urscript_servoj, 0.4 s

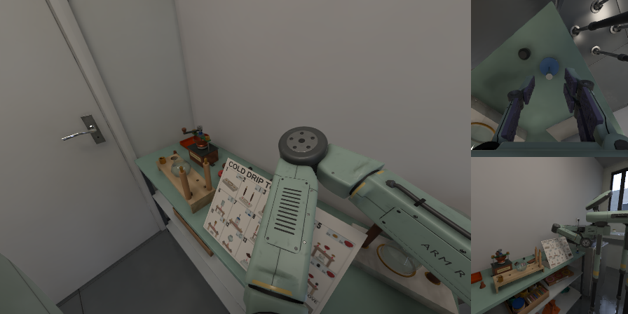R joints -12 110 76 140 -114 -84 -167, 360 -265 878, 0 0 -100, -61 79 0, 47. Torso joints 600. Base. Camera 235 39 1347, 73 36 -57, 44 -90 0
servoj([-0.2043, 1.9226, 1.3255, 2.4353, -1.9813, -1.4575, -2.9089])
rq_move(155)
set_torso([0.600])
set_base([0.000, 0.000, 0.0000])

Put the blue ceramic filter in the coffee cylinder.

servoj([-0.1917, 1.9037, 1.3912, 2.4560, -1.9180, -1.4252, -2.9264])
rq_move(199)
set_base([0.000, 0.000, -0.0001])
